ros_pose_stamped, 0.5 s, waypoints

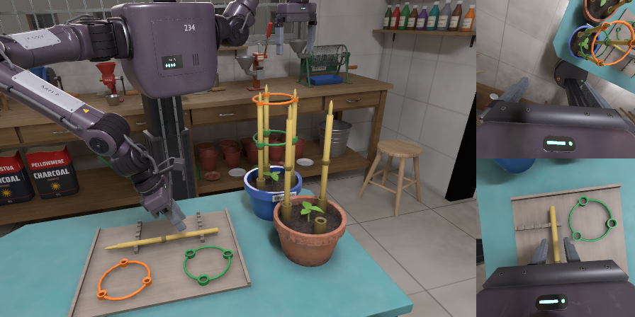R 422 -179 857, 15 40 -90, 92 -38 -2, 32. L 353 267 1239, 0 0 -100, 0 -100 0, 110. Base. Camera 1044 -395 1324, -76 49 -42, 56 83 -4
right_pose: {position: {x: 0.4217, y: -0.1786, z: 0.8571}, orientation: {x: -0.813, y: -0.539, z: -0.178, w: 0.129}}
right_gripper: {position: 0.0325}
left_pose: {position: {x: 0.3535, y: 0.2673, z: 1.2392}, orientation: {x: 1.000, y: 0.000, z: -0.001, w: 0.001}}
left_gripper: {position: 0.1100}
base: {forward: 0.0000, left: 0.0000, turn_left: 0.000}

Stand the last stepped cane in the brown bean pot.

right_pose: {position: {x: 0.4162, y: -0.1831, z: 0.8530}, orientation: {x: -0.808, y: -0.548, z: -0.179, w: 0.123}}
left_pose: {position: {x: 0.3539, y: 0.2673, z: 1.2393}, orientation: {x: 1.000, y: 0.000, z: -0.001, w: 0.000}}
base: {forward: 0.0000, left: 0.0001, turn_left: 0.000}
